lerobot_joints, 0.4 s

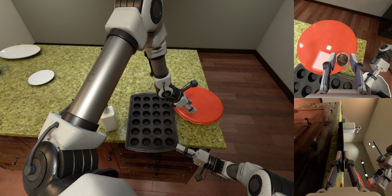R joints 72 -21 50 91 -83 -68, 464 178 23, -29 96 0, 0 0 100, 6. L joints 126 16 114 131 -31 3, 611 241 168, 59 -39 -71, -54 -84 0, 41. Torso joints 839. Camera 114 58 738, 49 48 -73, 70 -71 0
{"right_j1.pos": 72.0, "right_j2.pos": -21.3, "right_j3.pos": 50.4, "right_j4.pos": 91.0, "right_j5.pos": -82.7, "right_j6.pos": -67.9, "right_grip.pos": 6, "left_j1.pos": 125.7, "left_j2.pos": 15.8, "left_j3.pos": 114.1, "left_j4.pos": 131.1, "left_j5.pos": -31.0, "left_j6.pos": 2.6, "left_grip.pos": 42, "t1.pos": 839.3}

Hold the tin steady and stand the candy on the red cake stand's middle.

{"right_j1.pos": 71.9, "right_j2.pos": -21.3, "right_j3.pos": 50.3, "right_j4.pos": 90.8, "right_j5.pos": -82.6, "right_j6.pos": -67.7, "right_grip.pos": 0, "left_j1.pos": 121.5, "left_j2.pos": 7.6, "left_j3.pos": 98.6, "left_j4.pos": 140.3, "left_j5.pos": -24.1, "left_j6.pos": 15.3, "left_grip.pos": 40, "t1.pos": 839.2}
